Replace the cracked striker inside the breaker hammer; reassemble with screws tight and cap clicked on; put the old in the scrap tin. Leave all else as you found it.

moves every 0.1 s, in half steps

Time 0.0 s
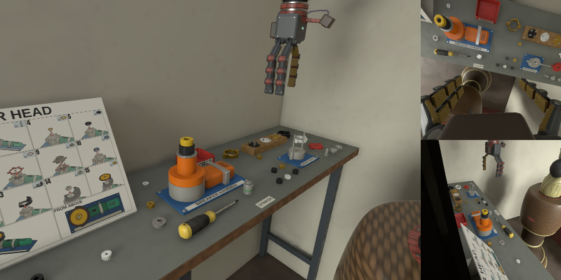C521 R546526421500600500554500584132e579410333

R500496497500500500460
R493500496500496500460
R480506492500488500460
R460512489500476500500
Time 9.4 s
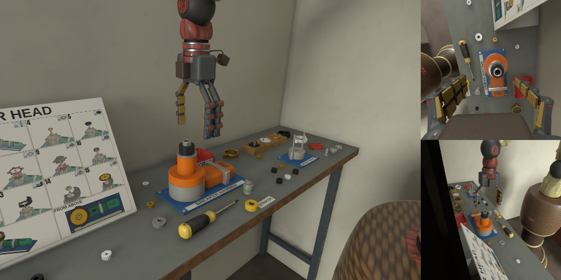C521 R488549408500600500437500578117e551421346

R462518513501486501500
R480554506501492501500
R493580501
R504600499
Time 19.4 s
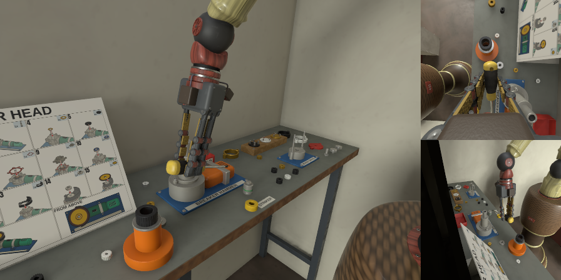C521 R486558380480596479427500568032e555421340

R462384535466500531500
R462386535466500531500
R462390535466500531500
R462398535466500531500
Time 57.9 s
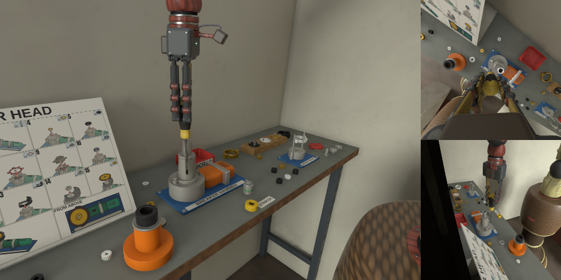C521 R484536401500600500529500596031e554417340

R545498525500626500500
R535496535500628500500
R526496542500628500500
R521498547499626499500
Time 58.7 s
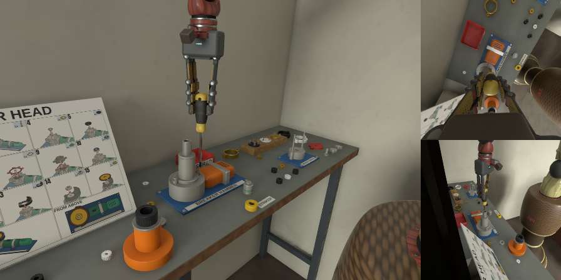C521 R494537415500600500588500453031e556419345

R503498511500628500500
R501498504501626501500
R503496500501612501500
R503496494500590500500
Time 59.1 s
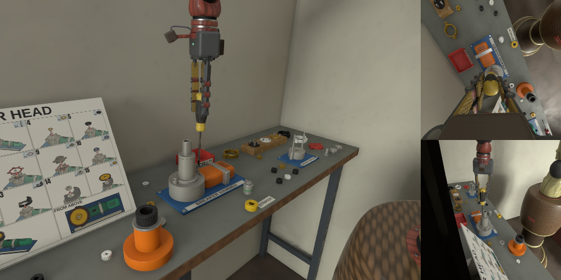C521 R494537417500600500523500403031e556419346

R503496494500558500500
R501500496500528500500
R501502499
R501502499
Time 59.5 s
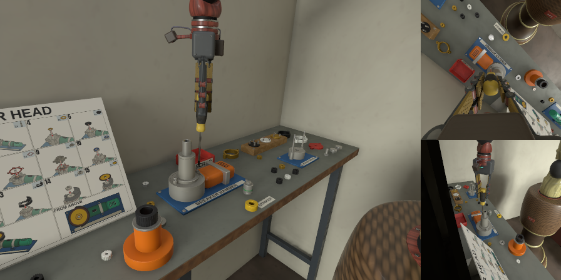C521 R494538416500600500497500400031e556419346

R501500499
hold
R503498497
hold
hold
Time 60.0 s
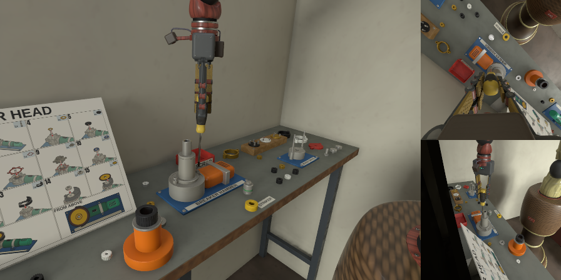C521 R494538416500600500497500400031e555419346

R501498499500502500500
hold
hold
hold
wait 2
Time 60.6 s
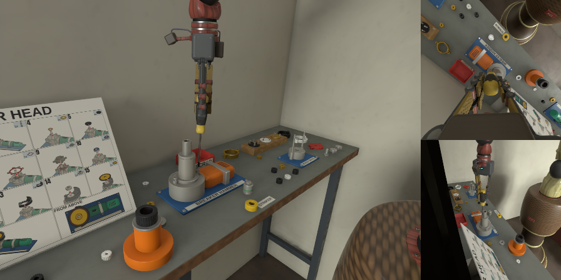C521 R494538416500600500496500400031e555419347

R499504501500468500500
R494512503500440500500
R496520501500448500500
R499518501501470501500
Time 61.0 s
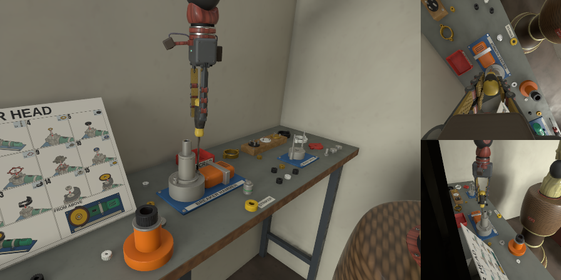C521 R493542417500600500525500403031e554420348

R501512501501450501500
R500504503501412501500
R497504503501386501500
R494504503500380500500
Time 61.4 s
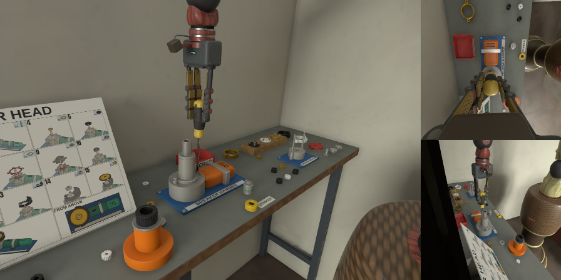C521 R492542418500600500576500435031e553421349

R496502501501380501500
R496502499501380501500
R497502497501380501500
R494502497501378501500
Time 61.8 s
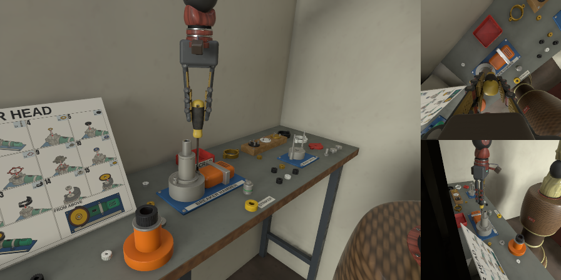C521 R491542418500600500599500512031e552422349

R496502496501378501500
R497502494501380501500
R499502493501380501500
R499502493501380501500
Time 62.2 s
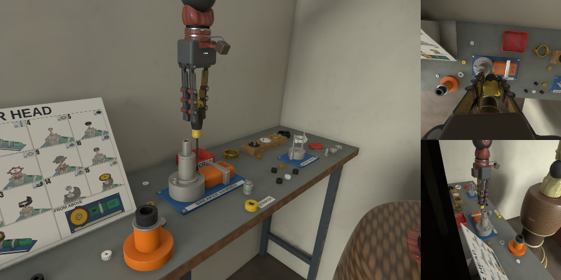C521 R490542417500600500566500575031e552422349

R500502492501378501500
R501502493501378501500
R503502492501380501500
R504502493501380501500
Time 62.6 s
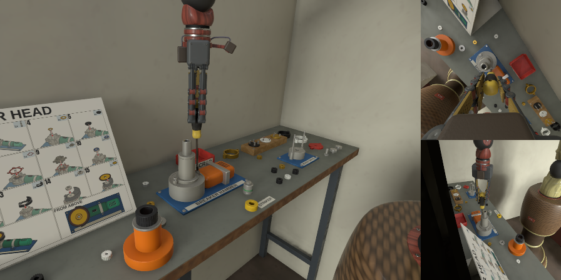C521 R490542416500600500478500598031e552421349

R506502492503378500500
R507502493501378501500
R508502494501380501500
R508502497501380501500
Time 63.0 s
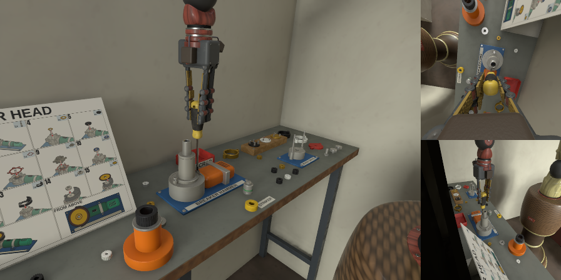C521 R491542415500600500413500549031e553421348

R508502497503378500500
R508502500503386500500
R506502506501426501500
R503502511501468501500
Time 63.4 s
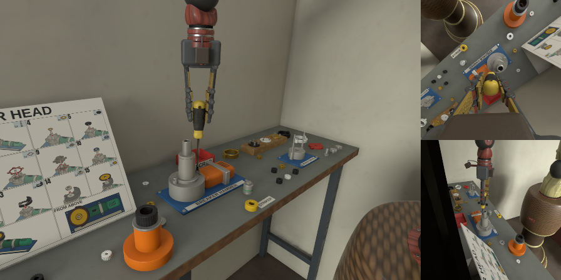C521 R492542415500600499401500487031e553421348

hold
hold
hold
hold
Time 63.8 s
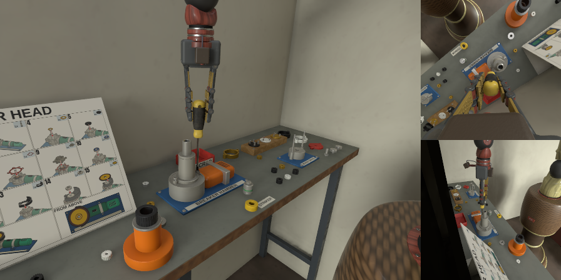C521 R492542416500600499401500486031e553421348

hold
hold
R501494499
R501484499503510500500
R501484499500552500500
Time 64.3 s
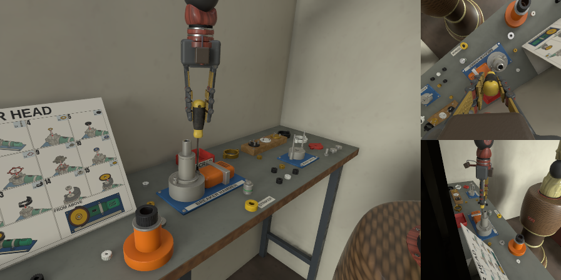C521 R492541416500600500401500488031e553421348

R500486497500596500500
R501496496500622500500
R500496497500626500500
R501496499500628500500
